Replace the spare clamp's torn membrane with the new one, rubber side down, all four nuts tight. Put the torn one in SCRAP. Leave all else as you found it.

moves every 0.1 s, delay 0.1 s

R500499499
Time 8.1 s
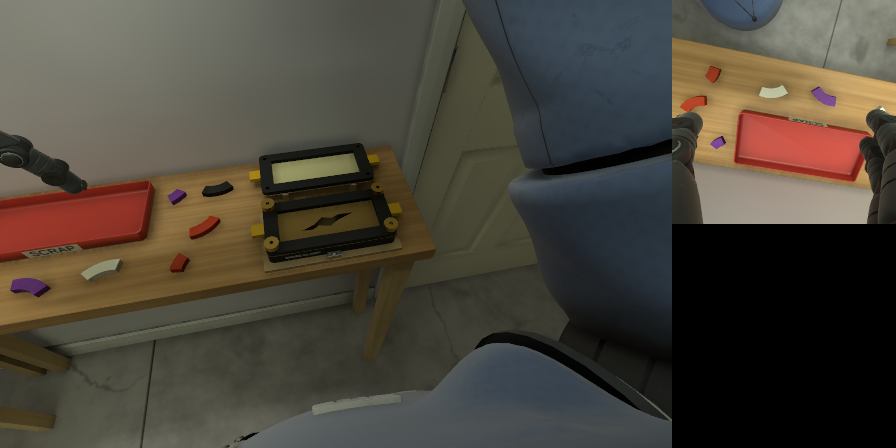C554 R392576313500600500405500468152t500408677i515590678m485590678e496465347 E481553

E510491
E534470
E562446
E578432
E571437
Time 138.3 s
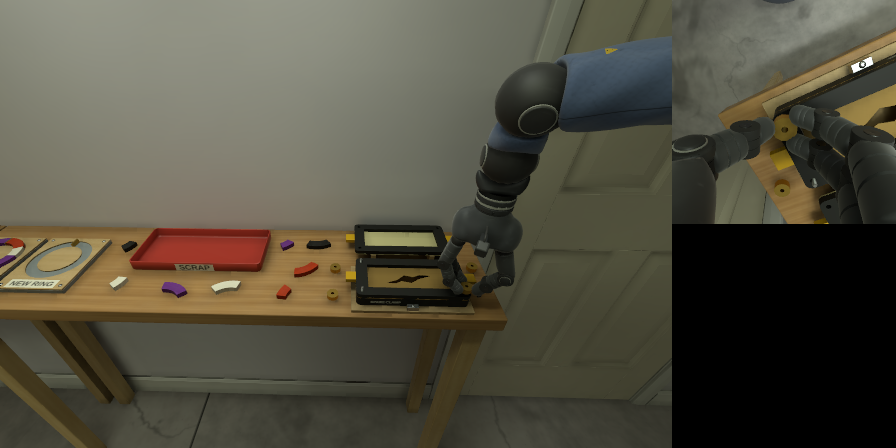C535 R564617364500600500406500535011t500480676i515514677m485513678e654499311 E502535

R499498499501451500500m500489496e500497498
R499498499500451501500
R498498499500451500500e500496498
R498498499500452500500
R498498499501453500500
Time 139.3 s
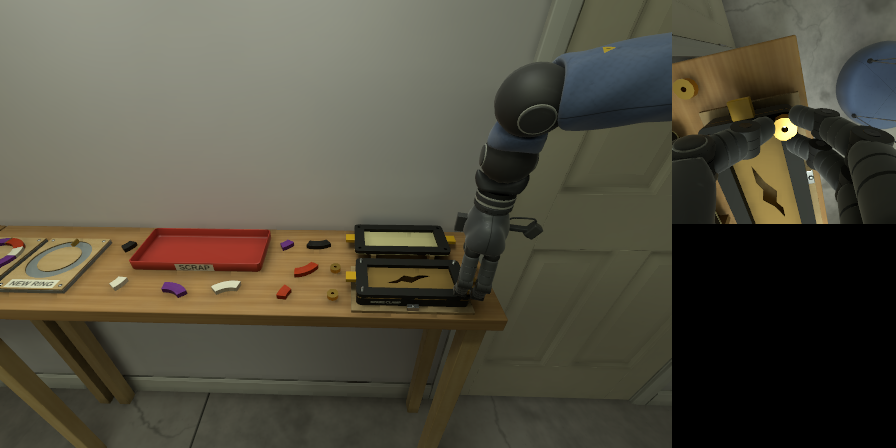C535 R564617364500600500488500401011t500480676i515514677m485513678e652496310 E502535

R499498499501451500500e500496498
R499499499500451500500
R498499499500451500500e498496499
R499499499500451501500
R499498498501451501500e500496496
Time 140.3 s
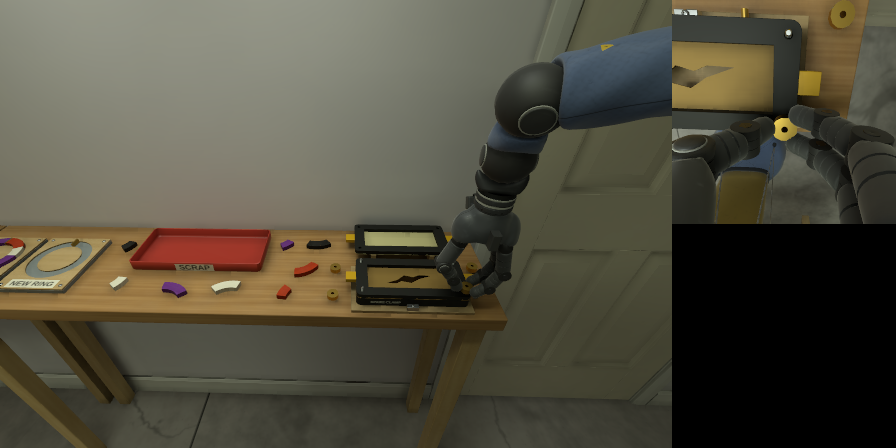C535 R564617364500600500599500512011t500480676i515514677m485513678e649490310 E502535

R499499499500451501500
R499498499500452501500e500496497
R499499499501452501500
R499499499501452500500e499495498
R499499499500467500500
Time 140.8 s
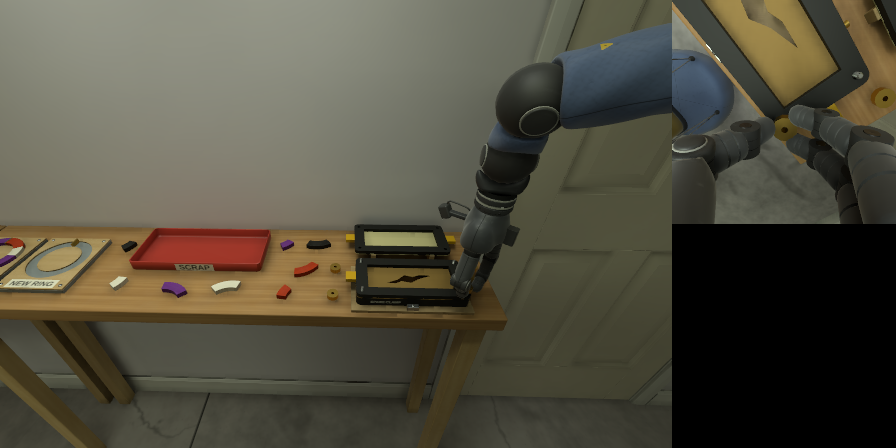C535 R564617364500600500552500585011t500480676i515514677m485513678e648487308 E502535

R499499499500487500500
hold
R499499499500500500500t500513496i500491497
Rt500508497i500495498m500493497
Rt500503499i500498499m500497499
R499498499t500500499i500501500m500501500e506509501
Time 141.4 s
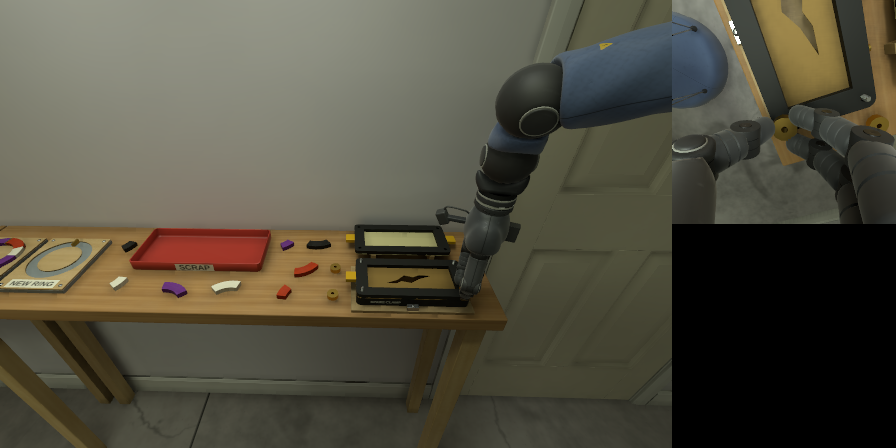C535 R564617364500600500542500591012t500479676i515514677m485513678e648487308 E502535

Rt500498500i500502500m500502500e507511501
R499498499500501500500t500497500i500503500m500503500
R498498499500516500500t500496500i500504500m500504500e508513502
R498498499500535500500t500494500i500508500m500510500
R499499499500546499500t500497500m500509500
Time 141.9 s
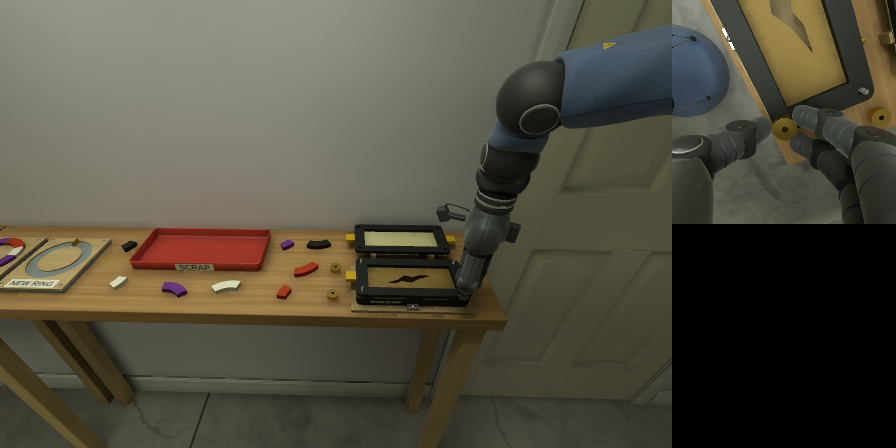C535 R564617364500600500563500578022t500474676i515519678m485519678e651492309 E502535

R499499500500549499500t500500501m500506500e504507502
R499499500500549500500t500502500
R499499499500549500500t500501500e505507500
R499499499500549500500
R499498499500549499500e503506501
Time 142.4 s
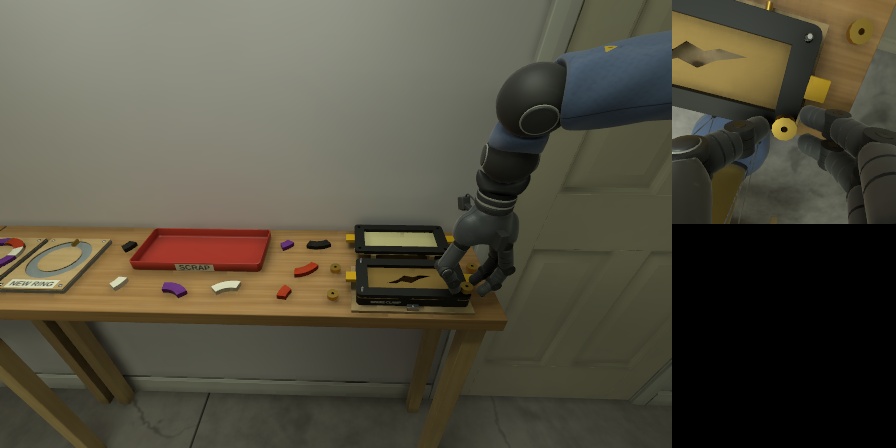C535 R564617364500600500600500498028t500474676i515524678m485525678e652495310 E502535

R499499499499549499500
R499498499499548500500e502506501
R499499500500549500500
R499498499500549499500
R499499499500548499500e500499499
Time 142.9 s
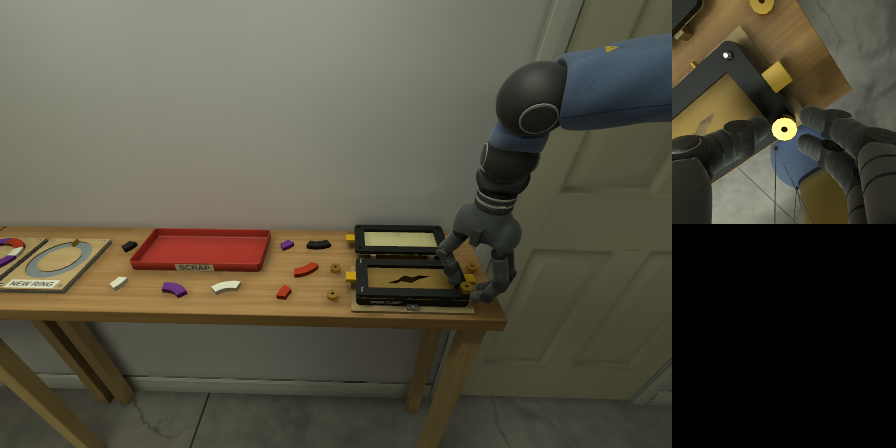C535 R564617364500600500560500420028t500474676i515524678m485525678e653498311 E502535

R499499499500547499500e499496498
R499498499500547500500
R499498499500548500500e504506500
R500499499500549500500
R499499499500549499500e503506501
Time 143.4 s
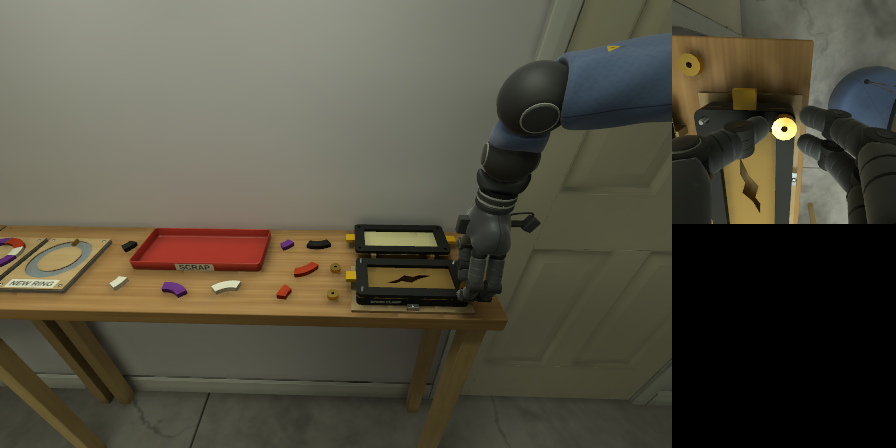C535 R564617364500600500475500403028t500474676i515524678m485525678e654498310 E502535

R499499499499549499500
R499498499499549500500e503505500
R499499499500549500500
R499499499500549499500
R499499499500549499500e503507501
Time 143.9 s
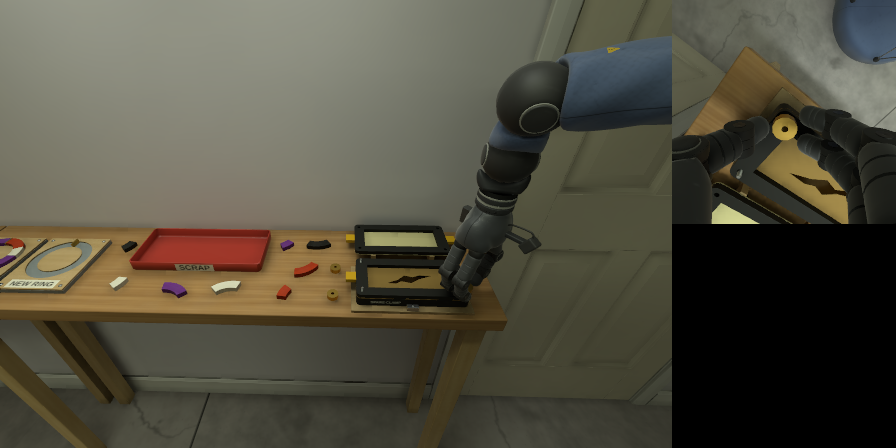C535 R564617364500600500408500460028t500474676i515524678m485525678e654501311 E502535

R499499499500549500500
R499498498500549500500e504505499
R499498498500539500500
R499498499500520500500
hold
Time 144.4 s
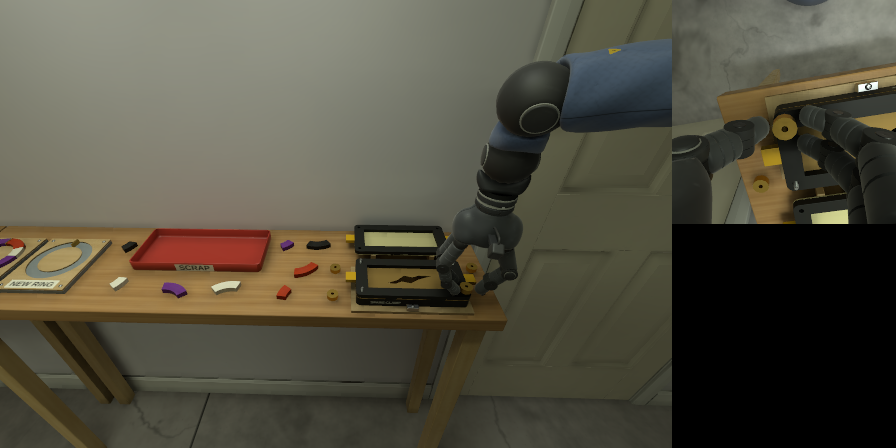C535 R564617364500600500405500531028t500474676i515524678m485525678e655503311 E502535

hold
R499499499500500500500
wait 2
R498499499t500505500i500496500m500495500
R498499500500500499500
Rm500495500
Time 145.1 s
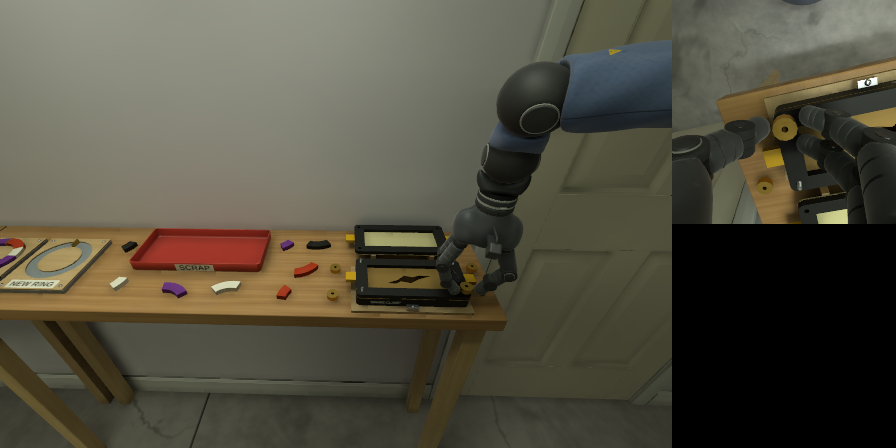C535 R564617364500600500405500531022t500477676i515522678m485522678e655503312 E502535

R499499499t500499500i500496500m500495500
Rt500499500i500496500m500495500
R499499499i500496500m500495500
Ri500496500m500495500
Ri500496500m500495500
Ri500496500m500501500
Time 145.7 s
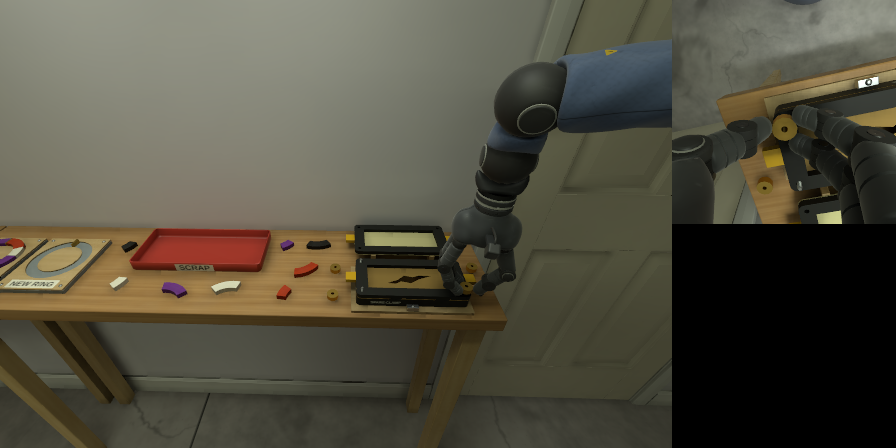C535 R564618364500600500405500531016t500476677i515516678m485515679e655503312 E502535

R499499499500497500500t500503499i500499499m500498499
R499499499500480500500t500508497i500496498m500494497
R499499499500462500500t500510496i500494497m500492497e500498498
R499498499500453500500t500511496i500492497m500492497
R499498499500451500500t500511496i500491497m500491497e500496498
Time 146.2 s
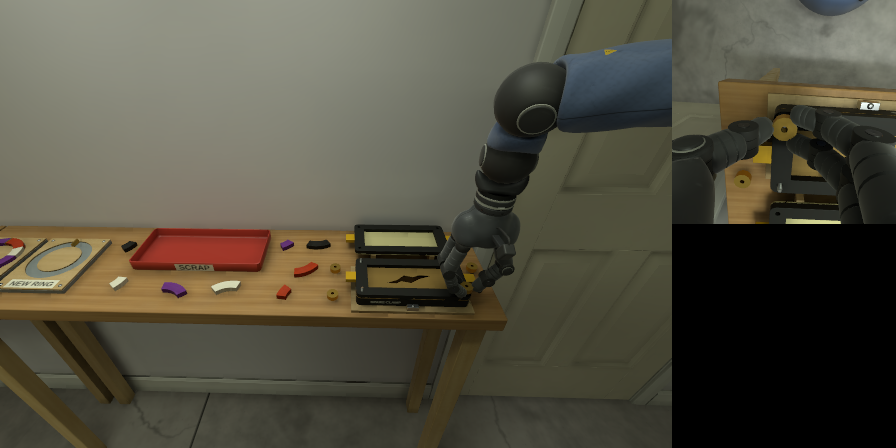C535 R564617364500600500401500485013t500479676i515515677m485513678e654501312 E502535

R499498499500452500500t500512495i500490496m500490496
R499498499500452500500t500513495i500489496m500489496e501497498
R499498499500452501500
R499498499500451501500e500496497
R499498499501451500500
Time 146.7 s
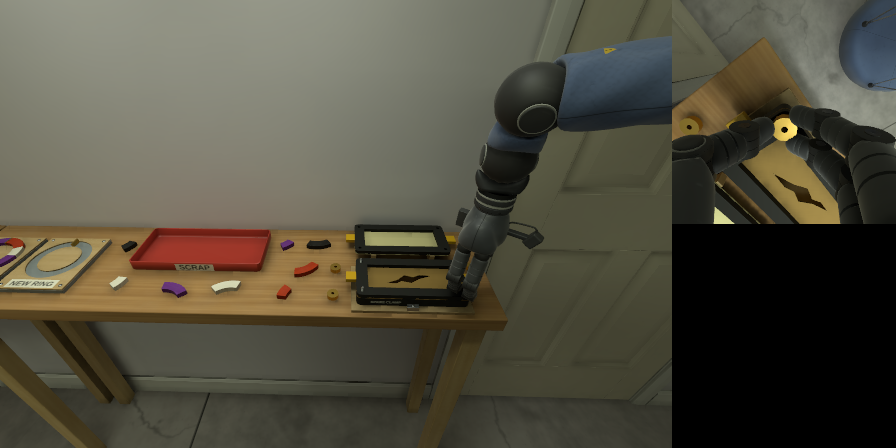C535 R564618364500600499450499413012t500479675i515514677m485513677e654499311 E502535

R499498499501452500500
R499498499500452500500e499497499
R499498499500452500500
R499498499501451500500e499496498
R499498499501451501500
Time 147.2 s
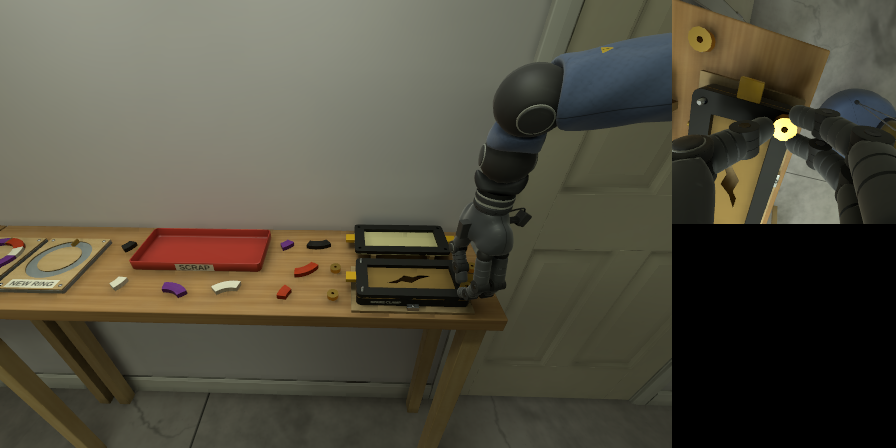C535 R564618364500600500537500407012t500479675i515514677m485513678e652496311 E502535

R499498499500452501500e499496498
R499498499500452500500
R499498499501452500500e498496498
R499498499501452501500
R499498499500451501500e499497498
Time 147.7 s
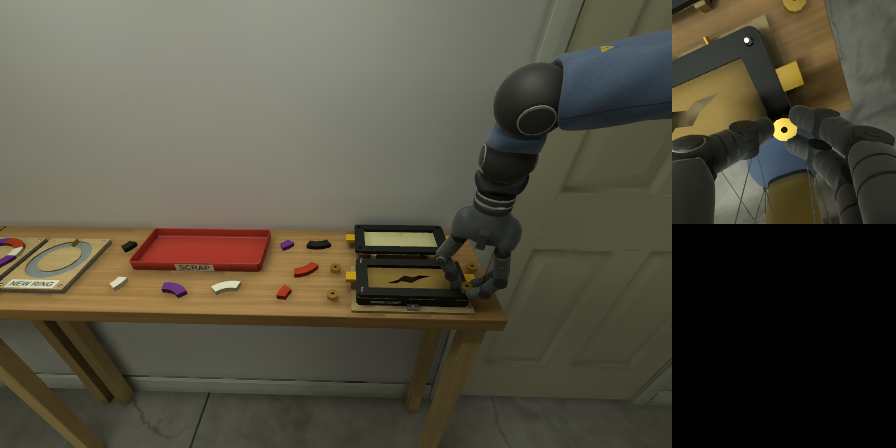C535 R564617364500600500595500470012t500479676i515514677m485513678e651494310 E502535

R499499499500451500500
R498498499501452500500e498496499
R498499499500452500500
R499499499500451500500e500497498
R499499499500453501500
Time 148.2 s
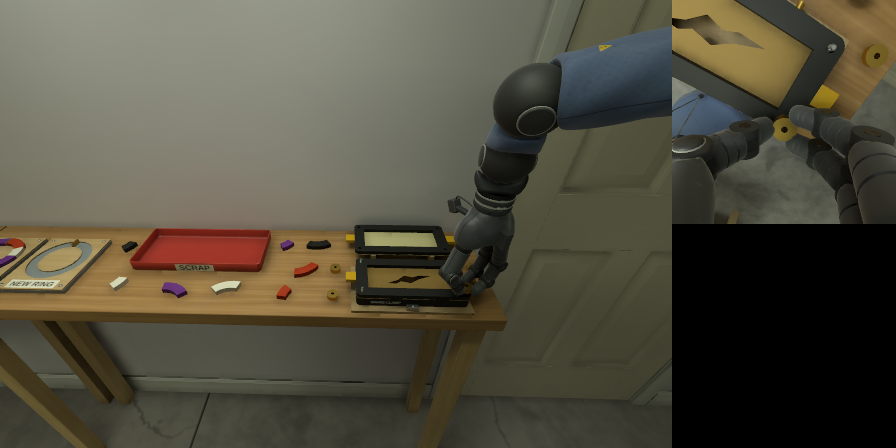C535 R564617364501600500577500564011t500479676i515514677m485513678e649490310 E502535

R499498499500468501500e501498497
R499499499500487500500
Rt500512496i500491497m500491496
Rt500509497i500494497m500493497
R499498499t500510497i500492497m500492497
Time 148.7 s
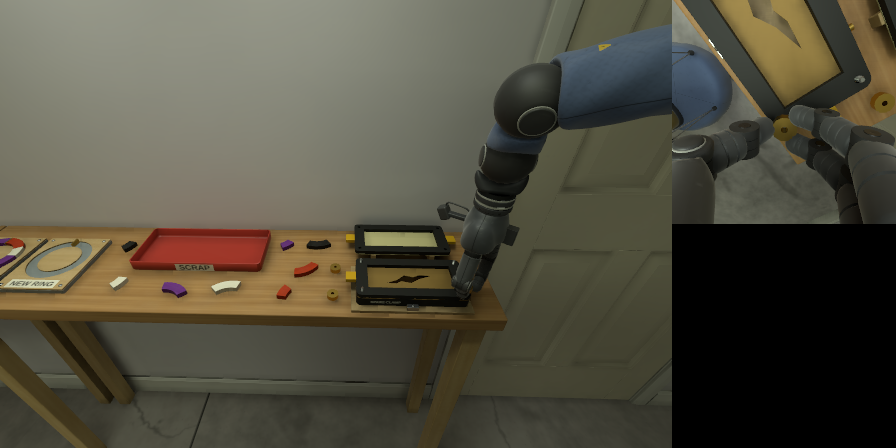C535 R564617364500600500563500578012t500479676i515514677m485513677e649489309 E502535

R499495499i500493497
R499492499t500507498i500495498m500494498
R498489499
R499488499500501500500m500495498
R501488499500517500500e509508496
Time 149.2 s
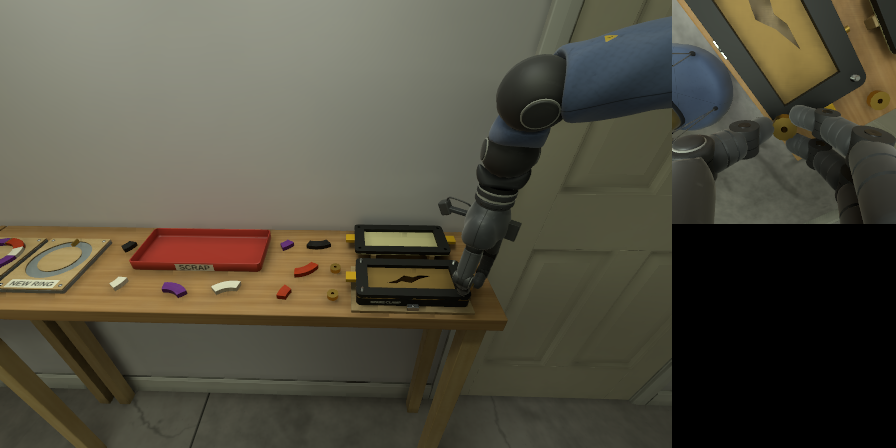C535 R564614364500600500563500577012t500479676i515514677m485513678e649488308 E502535

R504490499500537500500e512512496
R507493499500548499500e511511496
R509495499500551499500t500508497i500494498m500493497e511509495
R510498499500551499500t500510496i500493497m500492497e513509493
R511498499500551499500e512509493
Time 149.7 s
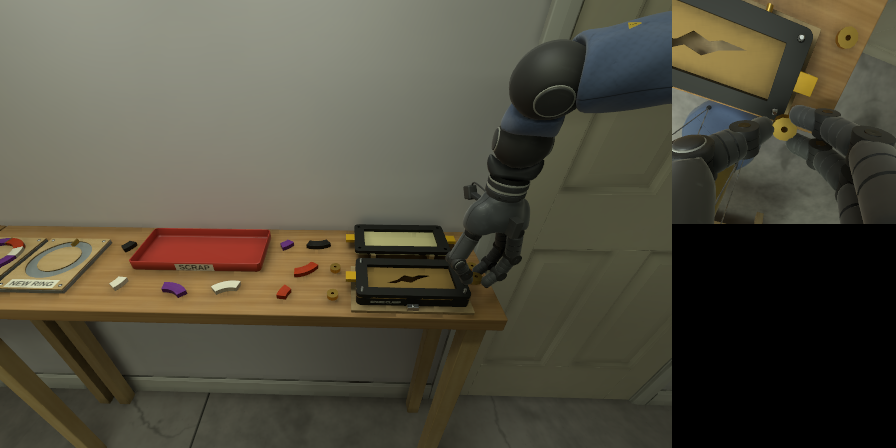C535 R568611364500600500600500506012t500479676i515514677m485513678e654492305 E502535

R511499498500550499500e512510493
R511498498500550499500e512510493
R511498499500551499500e512509493
R511499499500551500500e511510493
R511500498500550499500e511510493
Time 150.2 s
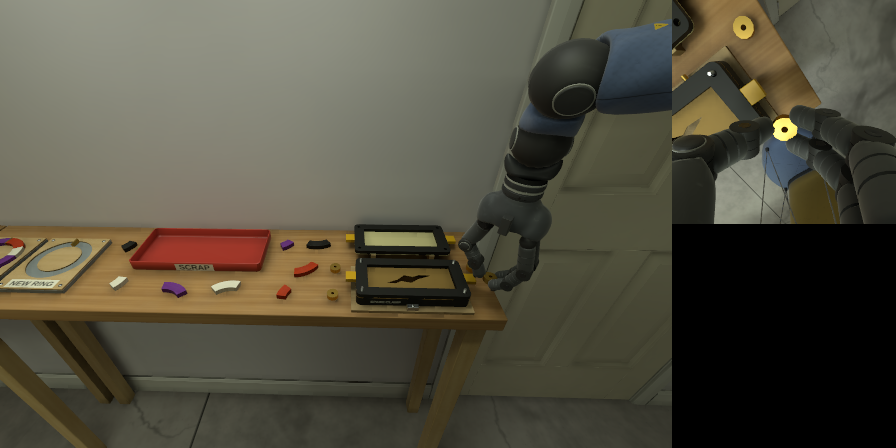C535 R575611363500600500556500417012t500479676i515514677m485513678e660497301 E502535

R509502498500550499500e510511495
R506504499500549499500e509510497
R504512499500538499500e506512502
R501523499500518500500e504515506
R499530499500505500500e503517508
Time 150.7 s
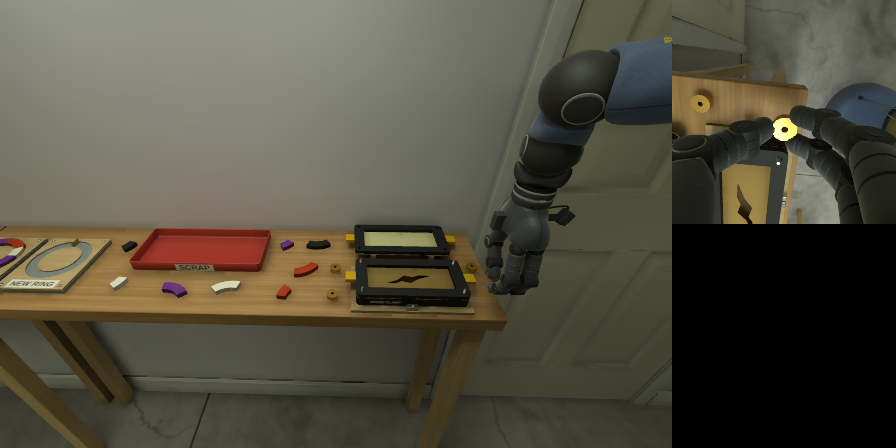C535 R578617363500600500497500400012t500479676i515514677m485513678e663502301 E502535

R499532499e503518509
R499526499e503516507
R499515499e503510504
R499506498
Rt500506498i500496499m500495498
